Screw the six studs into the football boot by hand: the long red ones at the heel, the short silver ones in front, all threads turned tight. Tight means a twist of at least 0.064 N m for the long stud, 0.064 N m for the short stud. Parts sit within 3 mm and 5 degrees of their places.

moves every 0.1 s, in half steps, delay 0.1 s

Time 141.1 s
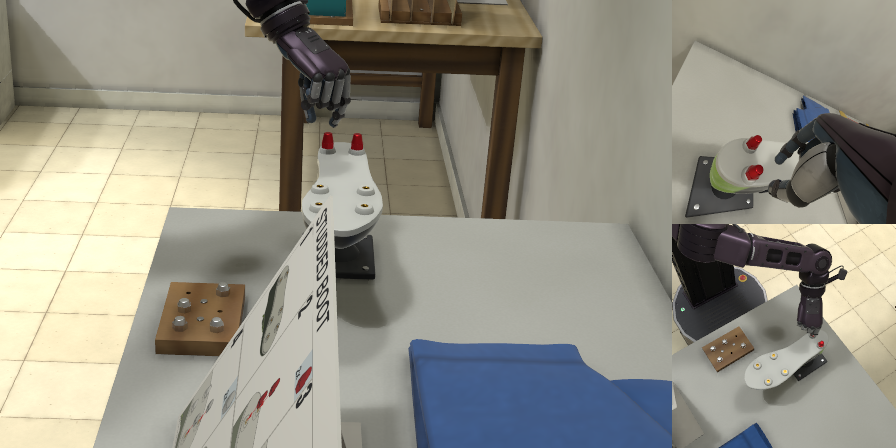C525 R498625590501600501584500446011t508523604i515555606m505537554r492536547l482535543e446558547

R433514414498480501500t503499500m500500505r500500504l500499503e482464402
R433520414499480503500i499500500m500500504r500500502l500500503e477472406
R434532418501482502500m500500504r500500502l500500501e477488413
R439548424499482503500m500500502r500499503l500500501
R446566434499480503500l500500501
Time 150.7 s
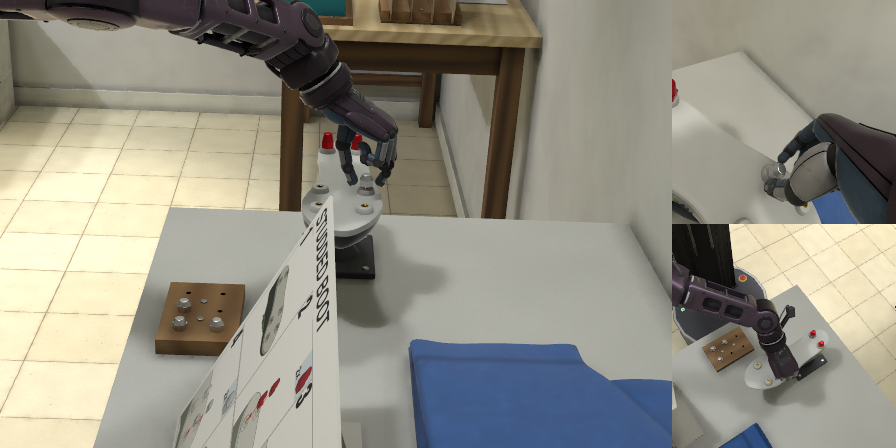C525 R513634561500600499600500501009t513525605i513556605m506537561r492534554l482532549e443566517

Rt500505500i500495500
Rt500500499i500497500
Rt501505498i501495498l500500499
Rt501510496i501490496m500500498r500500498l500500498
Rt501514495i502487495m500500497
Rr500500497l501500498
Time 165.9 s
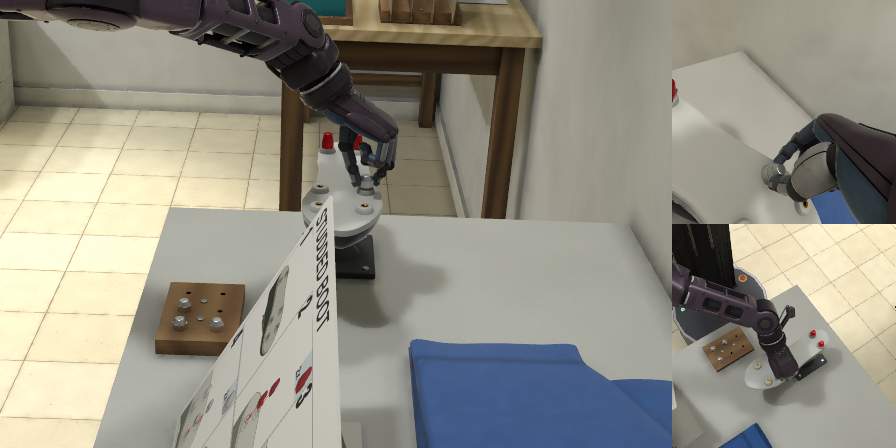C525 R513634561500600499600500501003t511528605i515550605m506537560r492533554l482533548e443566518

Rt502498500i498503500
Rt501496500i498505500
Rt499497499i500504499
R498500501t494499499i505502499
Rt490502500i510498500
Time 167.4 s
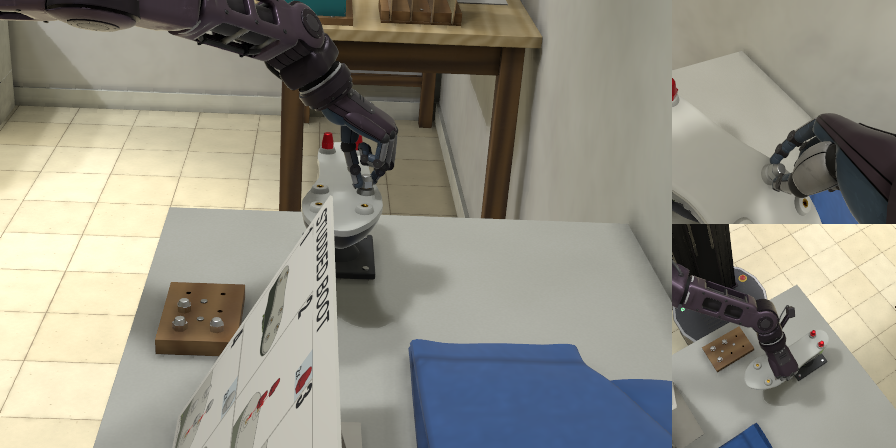C525 R513634561500600500600500501000t506530605i520548605m506537560r492533554l482533548e443566517

hold
Rt509515494i498487494
hold
Ri500486495
Rt501499499i499502500
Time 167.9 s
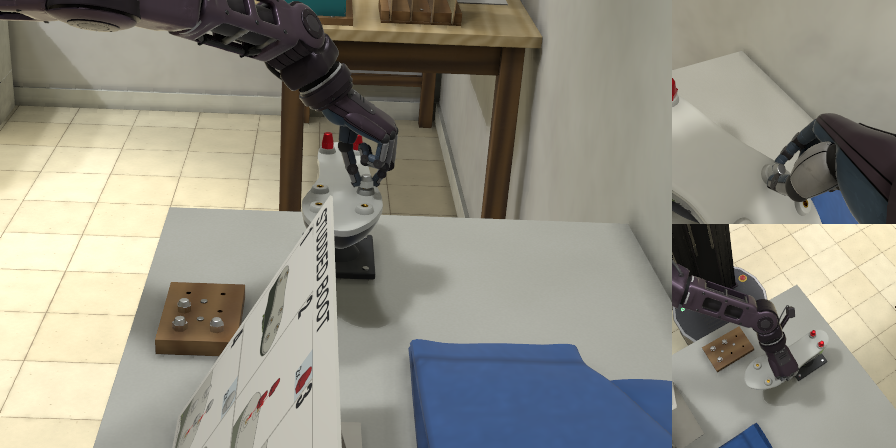C525 R513634561500600499600500501003t513528605i514551605m506537560r492533554l482533548e443566517

Rt500496499i499505500
Rt499496500
Rt495497500i503503500
Rt490500500i508499500
Rt488504500i511496500
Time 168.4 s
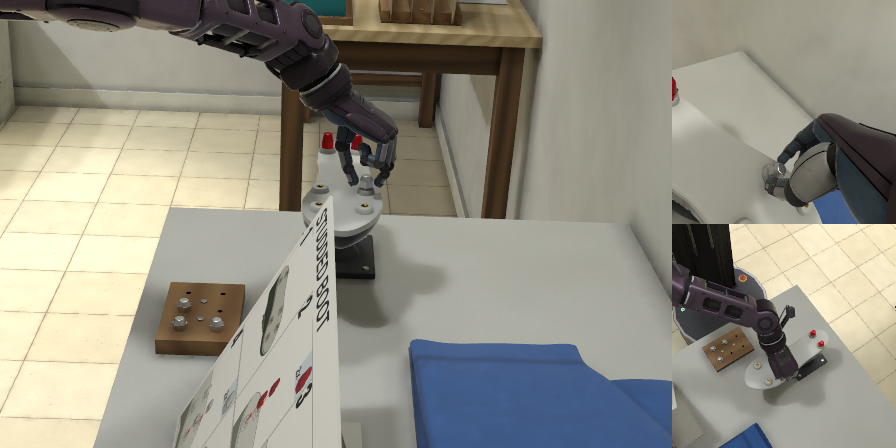C525 R513634561500600499600500501009t513524604i513555605m506537560r492533554l482533548e443566517

Rt491506500i509494500
Rt498508500i503493499
Rt507512498i497489497
Rt511514497i494486495
Rt512509499i495490497
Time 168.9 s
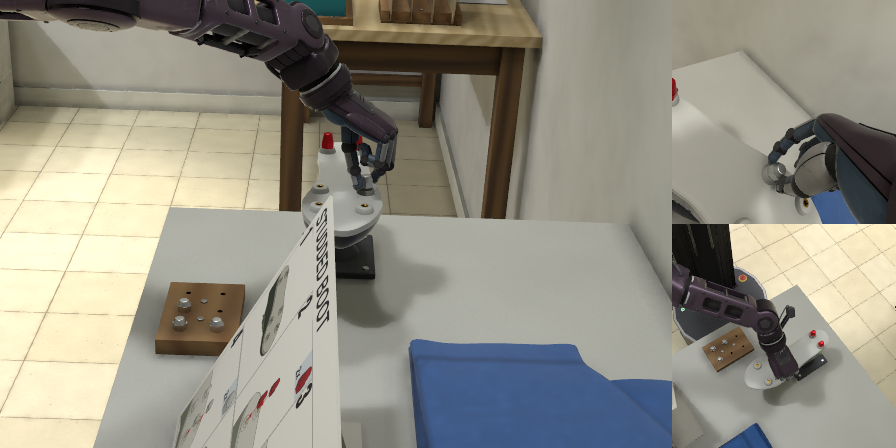C525 R513634561500600499600500501000t503531604i523547604m506537560r492533554l482533548e443566517

Rt511508499
Rt511509498i495491496
Rt511511496
hold
Rt511513495i497488495
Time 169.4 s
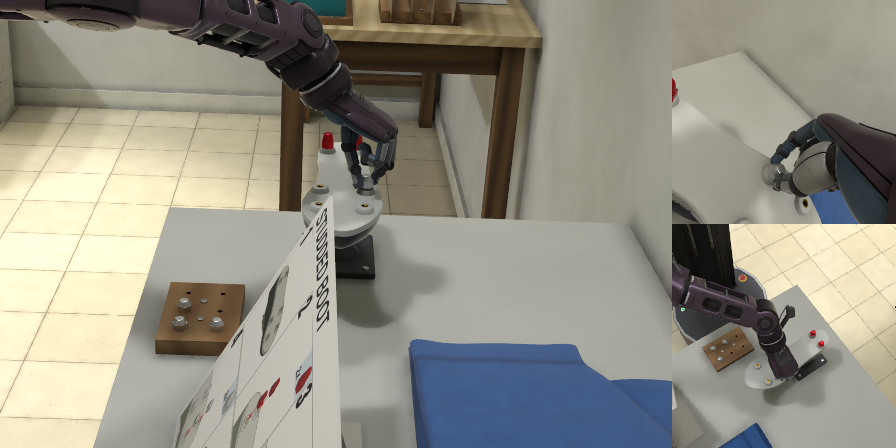C525 R513634561500600500600500501001t506530605i519549605m506537560r492533554l482533548e443566517

Rt510514494
Rt509515494
hold
Rt503500500i498501500
Rt502497500i498504500
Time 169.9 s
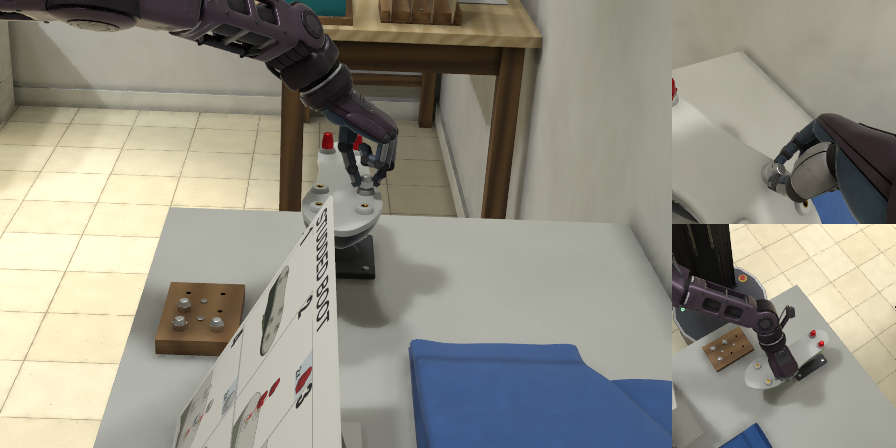C525 R513634561500600499600500501003t512528604i515551605m506537560r492533554l482533548e443566517

Rt502496500i498505500
Rt499497499i501503499
Rt493499499i506501499
Rt489503500i510497500
Rt488505500i510495500
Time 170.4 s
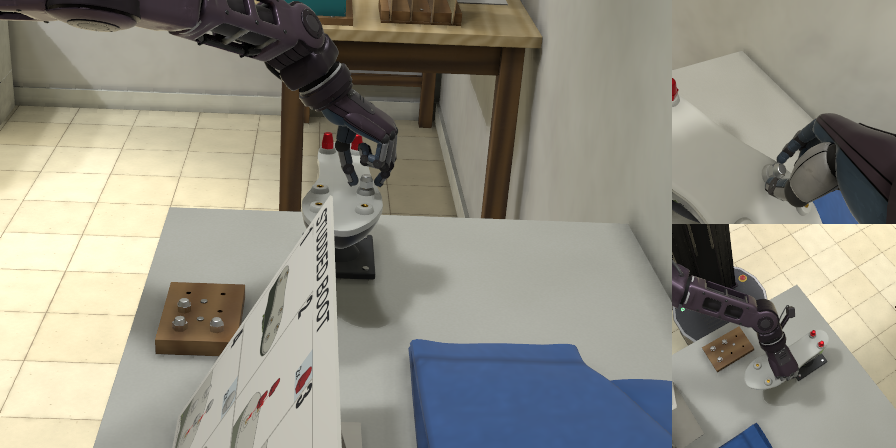C525 R513634561500600500600500501009t511524604i515555605m506537560r492533554l482533548e443566517

Rt494507500i505493500
Rt503510499i499490498
Rt510513498i494487496
Rt511513497i494487495
Rt512508499i495491497
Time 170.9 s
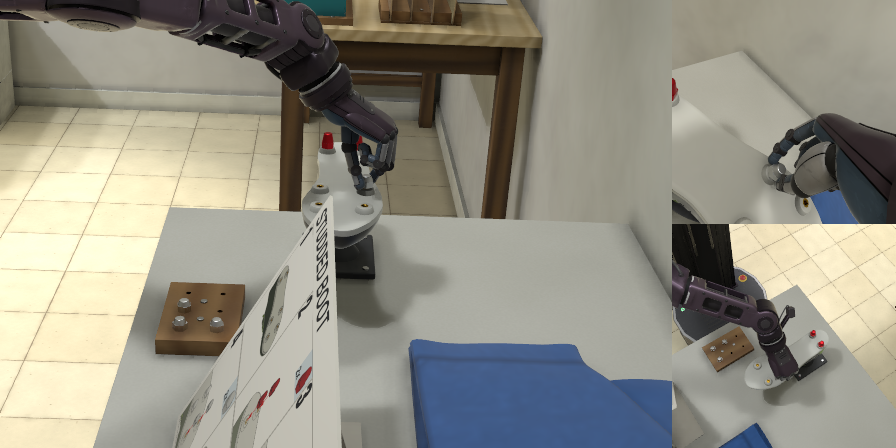C525 R513634561500600499600500501000t503532604i522547604m506537560r492533554l482533548e443566517

Rt512509498
Rt512510497i496490496
Rt511511496
Rt510513495i497488494
Ri497487494
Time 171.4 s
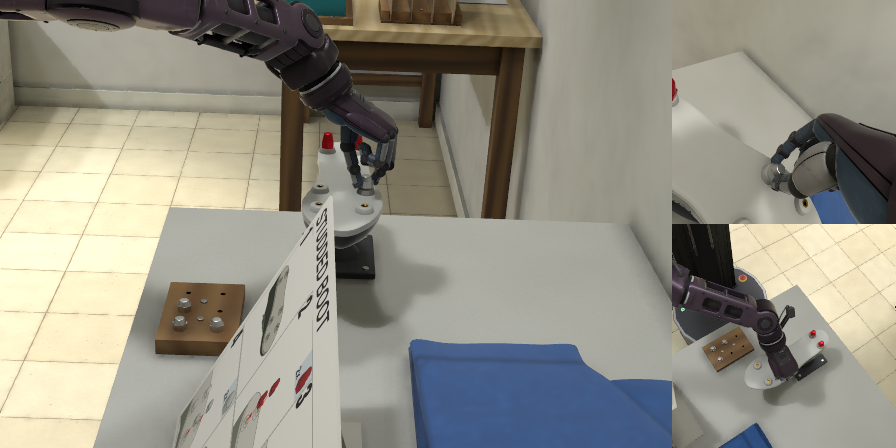C525 R513634561500600500600500501001t507529605i519549606m506537560r492533554l482533548e443566517

Rt509515494
hold
Ri501486495
Rt502498499i499503500
Rt501495500i499505500
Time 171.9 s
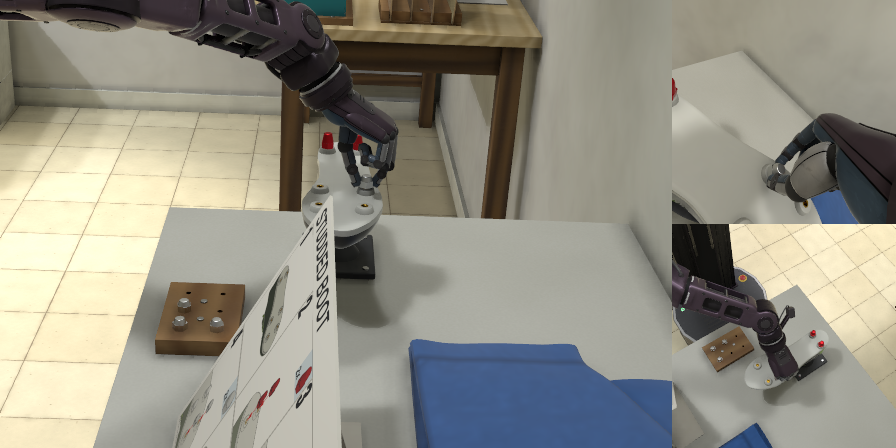C525 R513634561500600499600500501003t513528605i513551605m506537560r492533554l482533548e443566517

Rt499496500i500505500
Rt495498500i504502500
Rt490502500i509499500
Rt488505500i511495500
Rt492506500i508494500
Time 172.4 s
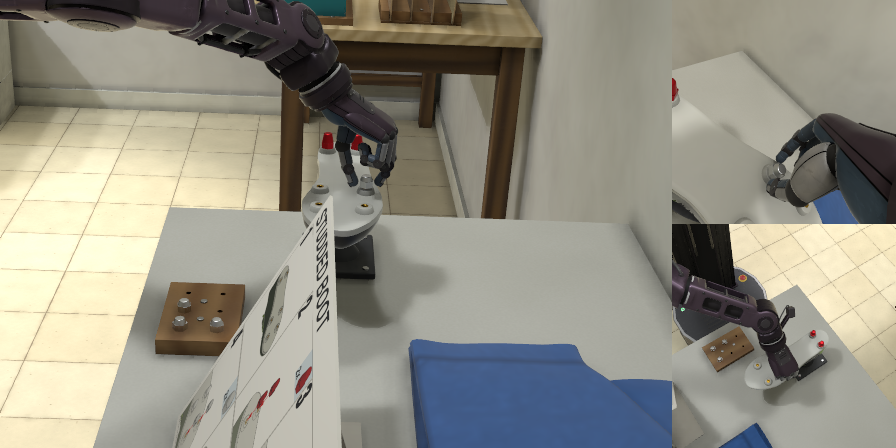C525 R513634561500600500600500501009t509524604i517555605m506537560r492533554l482533548e443566517

Rt500509499i501492498
Rt507512498i495488496
Rt511514497i493486495
Rt512508498i495491497
Rt512508498
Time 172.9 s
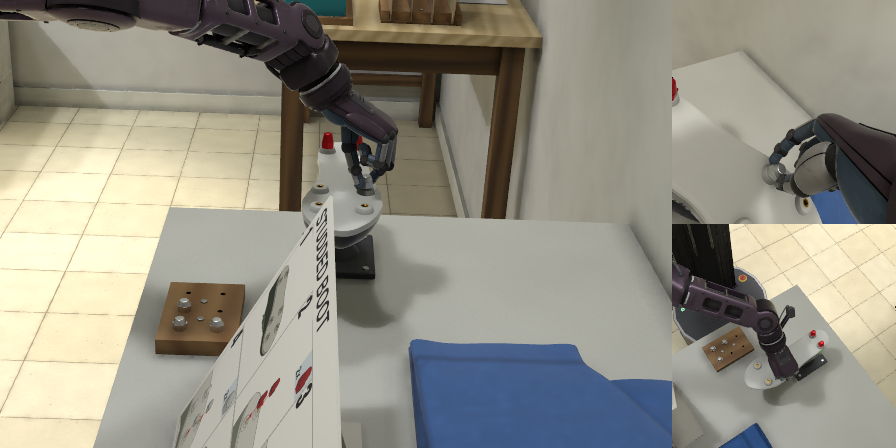C525 R513634561500600500600500501000t503532604i521547604m506537560r492533554l482533548e443566517

R498500501t512510497
hold
Rt510513495i497489495
Ri497488495
Rt510514494i497487494
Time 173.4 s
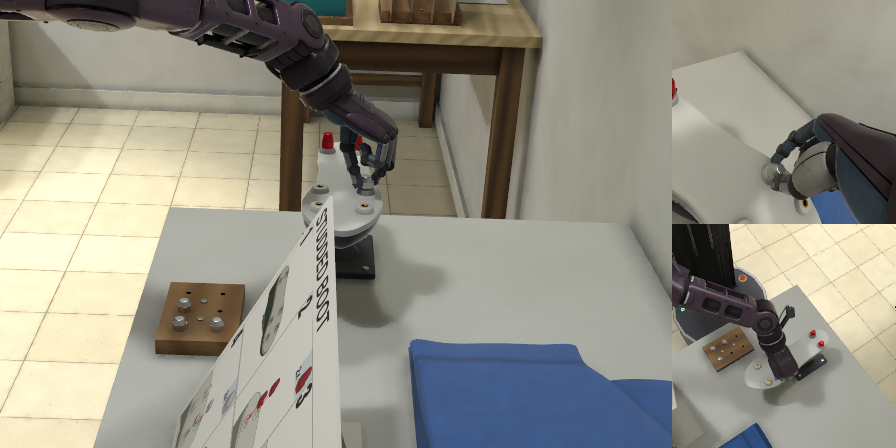C525 R513634561500600500600500501001t508529605i519549605m506537560r492533554l482533548e443566517

hold
hold
Rt502499500i497502500
Rt502496500i498505500
Rt501496500i498505500
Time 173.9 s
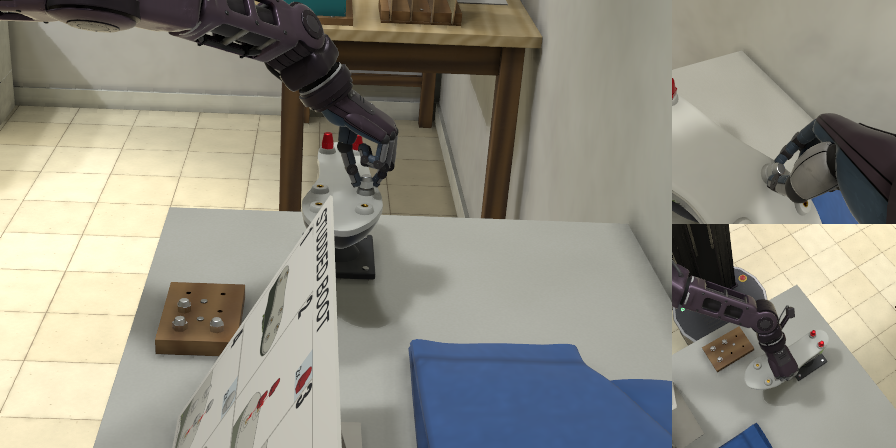C525 R513634561500600500600500501004t512528604i515551605m506537560r492533554l482533548e443566517

Rt498497500i502503500
Rt492500500i507500500
Rt488504500i510496500
Rt489506500i509495500
Rt496508499i504493499
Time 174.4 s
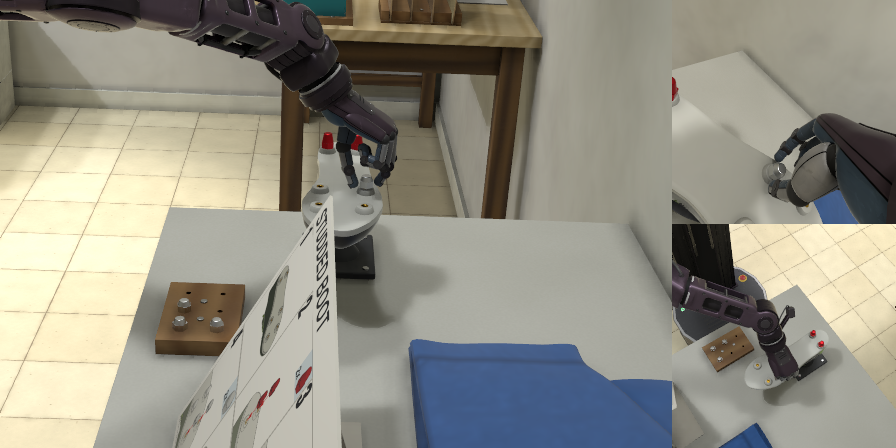C525 R513634561500600499600500501008t506525605i519555605m506537560r492533554l482533548e443566517

Rt505511499i498490498
Rt511514498i494486496
Rt513509499i495490497
Rt512508498
Ri496490496
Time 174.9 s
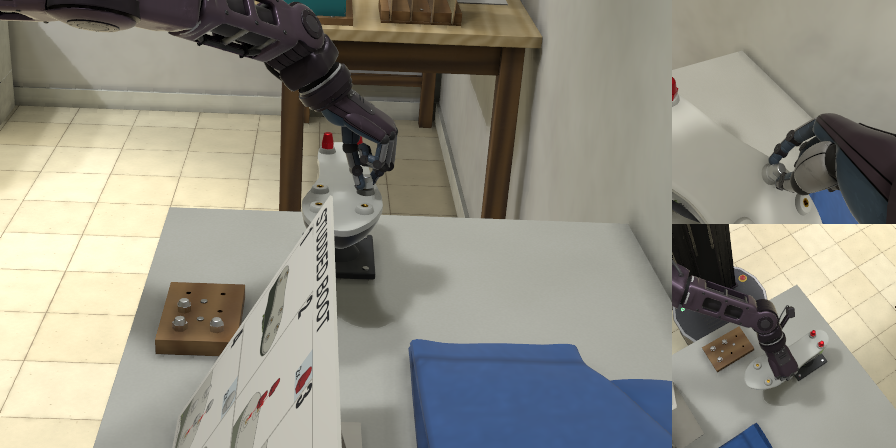C525 R513634561500600500600500501000t504532604i521547605m506537560r492533554l482533548e443566517

Rt511510496i496490495
Rt511512496i496489495
Rt510513495i496488494
hold
Rt509515494
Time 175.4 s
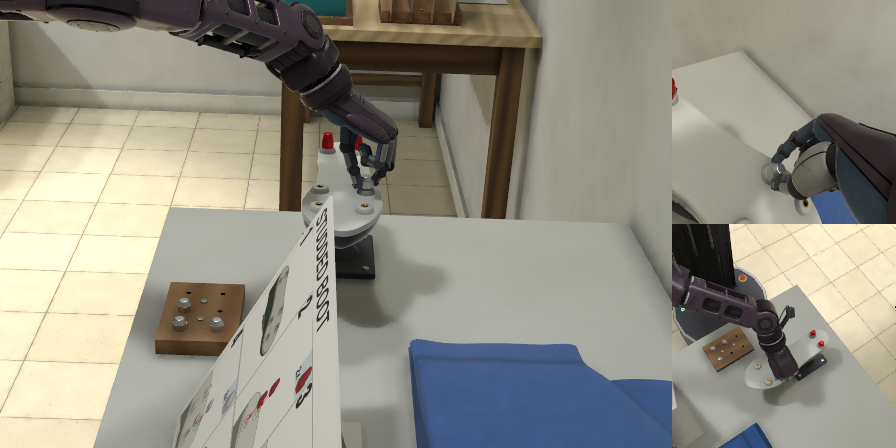C525 R513634561500600499600500501002t508529605i518550605m506537560r492533554l482533548e443566517

Ri500486495
Rt503500499i498501500
Rt502497499i498503500
Rt502495500i499505500
Rt499497500i501503500
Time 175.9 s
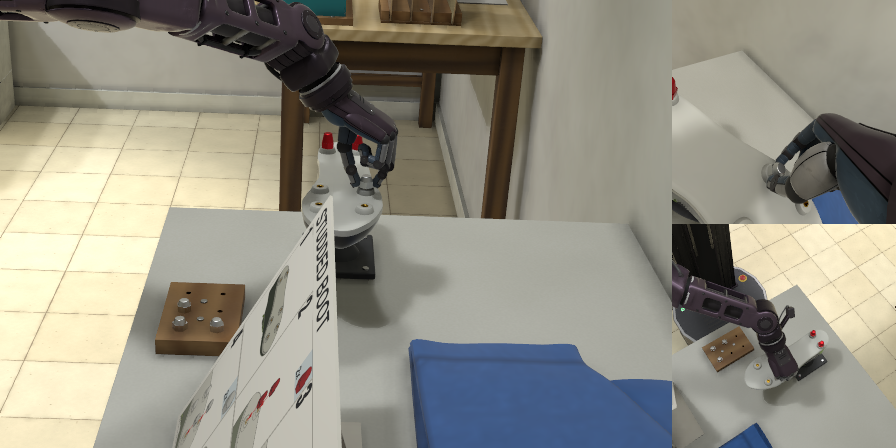C525 R513634561500600500600500501006t513527604i513553605m506537560r492533554l482533548e443566517

Rt494499500i505501500
Rt489503500i509498500
Rt489505500i511495500
Rt493507500i507494500
Rt501509499i500491498
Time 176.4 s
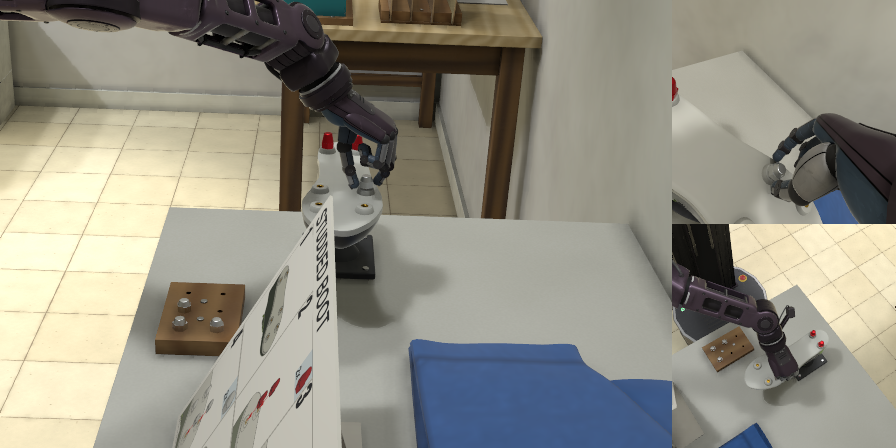C525 R513634561500600500600500501007t504526604i521553605m506537560r492533554l482533548e443566517

Rt509513498i495487496
Rt511513497i493486495
Rt512508499i495491497
Rt512508498i496491496
Rt512510497
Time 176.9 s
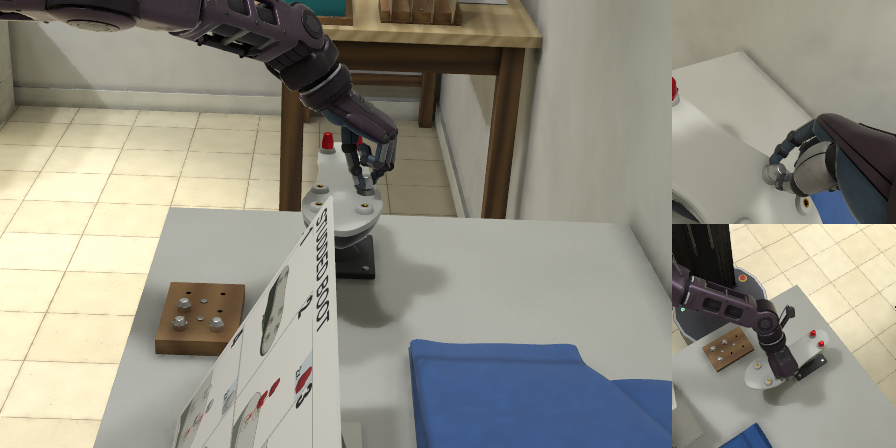C525 R513634561500600500600500501000t504532604i520548605m506537560r492533554l482533548e443566517

Rt511511496i497489495
Rt510512495i496488494
Rt510513495
Rt509514494i497487494
hold
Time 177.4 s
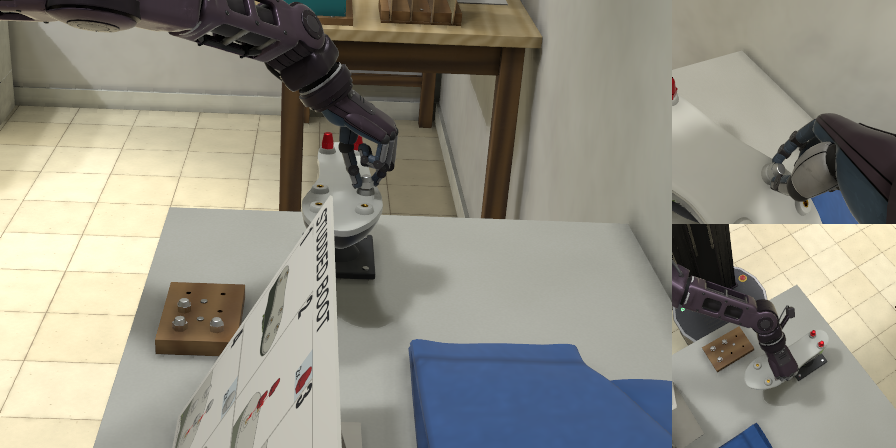C525 R513634561500600499600500501002t509529604i517550605m506537560r492533554l482533548e443566517

hold
Rt502499500i498502500
Rt502496500i499505500
Rt501496500i499505500
Rt497497500i503503500
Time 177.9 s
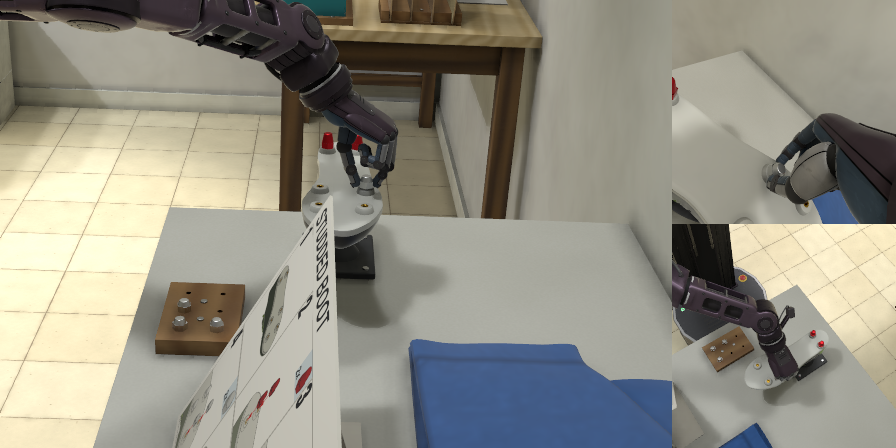C525 R513634561500600500600500501006t513526604i513553605m506537560r492533554l482533548e443566517

Rt491500500i508499500
Rt488504500i511496500
Rt491507500i509494500
Rt498509499i503492499
Rt506512498i496489497
